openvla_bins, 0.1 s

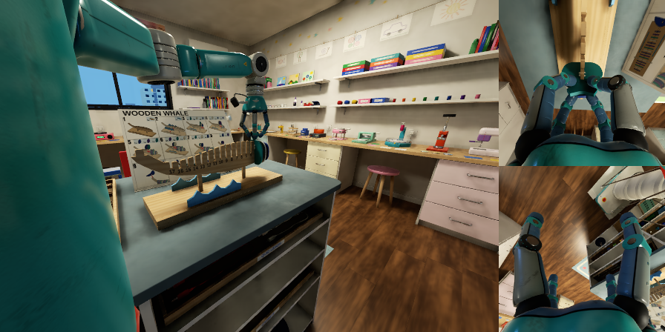R 353 -68 -88, 0 95 30, -62 -23 75, 126, tips 0 -73 123, 72 0 123, 0 72 123, -72 0 123. L 19 -114 597, 1 95 31, -100 0 4, 25, tips 0 20 123, 19 0 123, 0 -19 123, -19 0 123. Base. Head 52 17. Camera 1088, 0 -95 -30

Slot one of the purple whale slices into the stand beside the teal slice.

128 128 128 128 128 128 255 128 128 128 128 128 128 128 128 128 128 128 128 128 125 127 128 128 128 51 128 128 129 128 128 128 128 128 128 128 128 128 128 128 128 128 128
